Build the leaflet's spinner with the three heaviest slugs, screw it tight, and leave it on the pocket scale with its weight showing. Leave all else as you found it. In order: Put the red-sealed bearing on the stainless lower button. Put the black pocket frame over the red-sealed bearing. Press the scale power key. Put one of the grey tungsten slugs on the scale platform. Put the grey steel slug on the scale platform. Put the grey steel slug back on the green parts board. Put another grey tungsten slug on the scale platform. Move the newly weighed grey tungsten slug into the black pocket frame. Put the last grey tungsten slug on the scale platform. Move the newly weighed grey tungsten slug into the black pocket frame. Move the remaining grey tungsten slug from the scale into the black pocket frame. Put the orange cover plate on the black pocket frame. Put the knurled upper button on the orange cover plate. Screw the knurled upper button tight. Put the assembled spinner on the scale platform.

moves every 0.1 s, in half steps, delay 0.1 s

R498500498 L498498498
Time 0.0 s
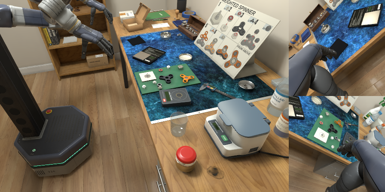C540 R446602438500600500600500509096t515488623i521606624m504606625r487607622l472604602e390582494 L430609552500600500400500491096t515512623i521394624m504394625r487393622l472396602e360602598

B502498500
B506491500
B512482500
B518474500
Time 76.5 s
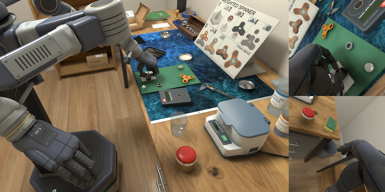C540 R455602310500600500597500474096t515488623i521606624m504606625r487607622l472604602e477543369 L499641452496599517400496502002t518466606i519443608m506456564r490458558l478458552e433612507

L498502500492500499500
L499504504483500496500
L497506505477500495500
L497504505481500497500e467512511
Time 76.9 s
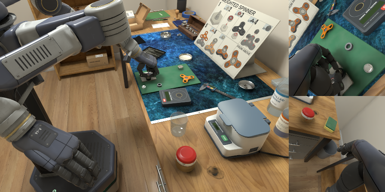C540 R455602310500600500597500474096t515488623i521606624m504606625r487607622l472604602e477543369 L499643452498600505400498502002t518466606i519443608m506456564r490458558l478458552e427615509

L498504502490500497500t500497499i500504498r500499499
L498502502495500497500t500499499i500501499r500500499
L498500500498500498500t500501500i500499500r500501500
Lt500502500i500497500r500500501
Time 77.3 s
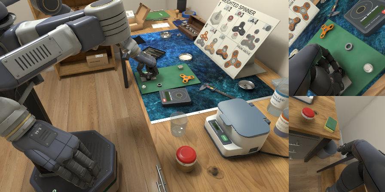C540 R455602310500600500597500474096t515488623i521606624m504606625r487607622l472604602e477543369 L499643452500600500400500502002t518466606i519443608m506456564r490458558l478458552e423616509

Lt500504501i500496500
Lt500501500m500501504r500500503l500502502
Li499498500m500501507r500501505l500502504
Lm500501507l500500503
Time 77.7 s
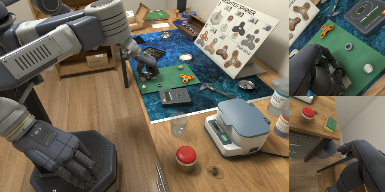C540 R455602310500600500597500474096t515488623i521606624m504606625r487607622l472604602e477543369 L499643452500600500400500502005t518468607i519439608m506457568r490459561l478460554e423616509

Lm500500505r500501504l500500503
Lr500500502
Lm500500502r500500502
Lr500500502l501500502
L498494502
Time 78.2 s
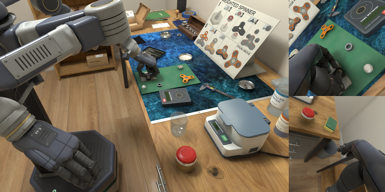C540 R455602310500600500597500474096t515488623i521606624m504606625r487607622l472604602e477543369 L499643452500600500400500502005t518468606i518438608m506457573r490460565l478460558e423616509

L498488502m500499501
L498480500l500501501
L498476502t500503500i500498499
L497482521
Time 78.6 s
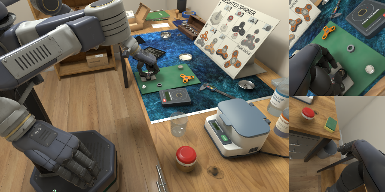C540 R455602310500600500597500474096t515488623i521606624m504606625r487607622l472604602e477543369 L499640452500600500400500502006t518468606i518438608m506456574r490460566l478461560e425615510

L494492543
L491498568e462500530
L491498584
L491496596
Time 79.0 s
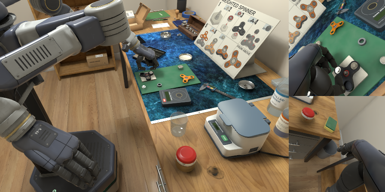C540 R455602310500600500597500474096t515488623i521606624m504606625r487607622l472604602e477543369 L498639466500600500400500502009t518470606i518436607m506456574r490460566l478461560e417616516

L490496600
L490496602e448492529
L490498602e454486531
L490498602
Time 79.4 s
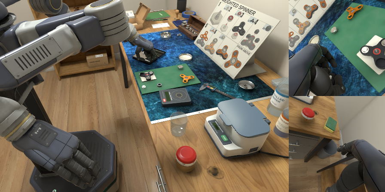C540 R455602310500600500597500474096t515488623i521606624m504606625r487607622l472604602e477543369 L496638488500600500400500502009t518470606i518436607m506456574r490460566l478461560e404615522

L490496600
L491496592
L491496582
L495496563
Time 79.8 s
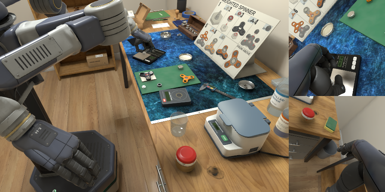C540 R455602310500600500597500474096t515488623i521606624m504606625r487607622l472604602e477543369 L495638509500600500400500502009t518470606i518436607m506456574r490460566l478461560e396612526

L496498543e492486515
L497498523
hold
hold
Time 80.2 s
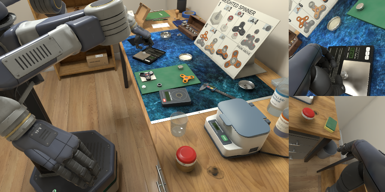C540 R455602310500600500597500474096t515488623i521606624m504606625r487607622l472604602e477543369 L494637515500600500400500502009t518470606i518436607m506456574r490460566l478461560e395611528

hold
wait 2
L497500496
hold
hold
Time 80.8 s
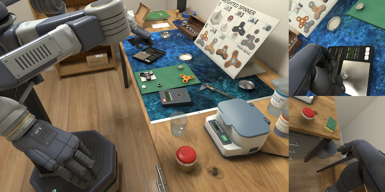C540 R455602310500600500597500474096t515488623i521606624m504606625r487607622l472604602e477543369 L494637514500600500400500502009t518470606i518436607m506456574r490460566l478461560e395611527

hold
L498510500t500499500i500501500
L496520501t500496499i500503499m500500498r500500497l501499498
L496522501t500499500i500501500m500501500r500500499l501500500
L498516500t500497499i500502499m500500499r500500499l500500499
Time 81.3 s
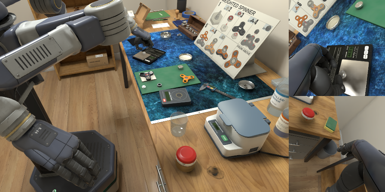C540 R455602310500600500597500474096t515488623i521606624m504606625r487607622l472604602e477543369 L494640515500600500400500502007t518468606i518438607m506456573r490460565l479461559e394612526

L498512498t500501500i500500501m500500501r500500501l500500501
L498508498t500498499i500502499m500500499r500500499l500500499
L498504500t500502501i500499501m500500501r500500501l500500501
Lt500500501i500500501
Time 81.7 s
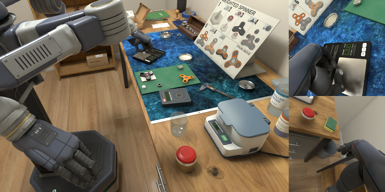C540 R455602310500600500597500474096t515488623i521606624m504606625r487607622l472604602e477543369 L494643514500600500400500502005t518467605i518439607m506457573r490460565l479461559e393613525

Lt500501501
Lt500497500i500504500
Lt500495500i501505500
Li501505500
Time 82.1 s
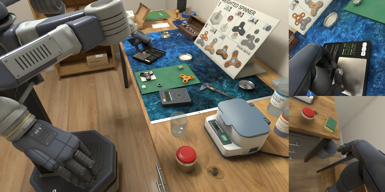C540 R455602310500600500597500474096t515488623i521606624m504606625r487607622l472604602e477543369 L494643515500600500400500502002t518466606i518441608m506457574r490460566l478461560e393613525

Li501505500
Lt500501499i500502499
Lt500499497i500504497m500500498r500500498l501500498
Lt500498497m500500497r500500497
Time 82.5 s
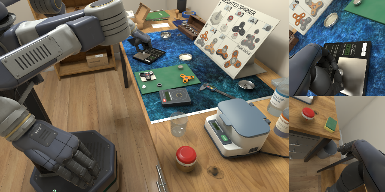C540 R455602310500600500597500474096t515488623i521606624m504606625r487607622l472604602e477543369 L494643515500600500400500502002t518466606i519443608m506456574r490460566l478461559e393613525

Lt501495498i501504498m500500497r500500497l501500497
Lm500500497r500500497
Lm500500497r500500497l501500498
Lt500496498m500500497r500500497l500500498
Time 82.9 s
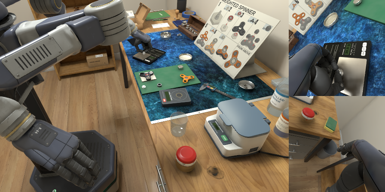C540 R455602310500600500597500474096t515488623i521606624m504606625r487607622l472604602e477543369 L494643515500600500400500502001t518466606i519443608m507456569r490460562l479461556e393613525

Lm500500497r500500497l500500498
L498494498
L498488498m500500497r500499498l500499498
L500482500
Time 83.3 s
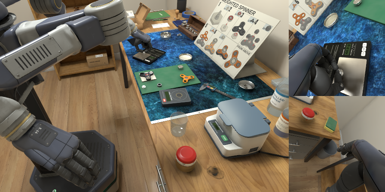C540 R455602310500600500597500474096t515488623i521606624m504606625r487607622l472604602e477543369 L494642514500600500400500502001t518466606i519443608m507456566r490460559l479460554e393613525

L500478498500498500500
L496480488498486498500m500499499r500499499l500499499
L496486474497474496500
L495490452495470495500
